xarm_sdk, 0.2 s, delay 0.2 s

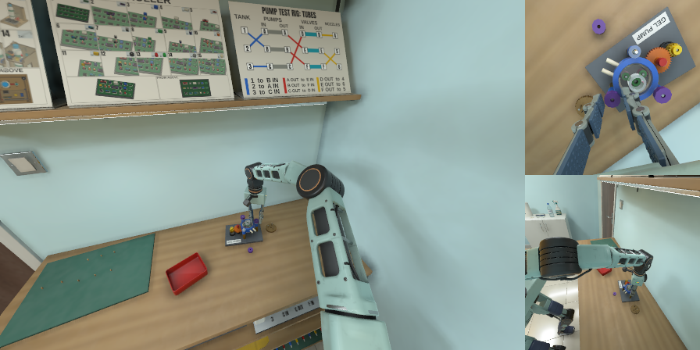R 657 124 882, 0 0 -100, 24 97 0, 31. Base. Camera 10 130 1535, 85 -5 -52, -6 -100 0
arm.set_servo_cartesian([656.6, 124.5, 882.2, -179.9, 0.0, 166.3])
arm.set_gripper_position(192)
base.move(0.0, 0.0, 0.0)

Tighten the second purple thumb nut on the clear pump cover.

arm.set_servo_cartesian([656.4, 124.6, 882.3, -179.9, 0.0, 166.3])
arm.set_gripper_position(1)
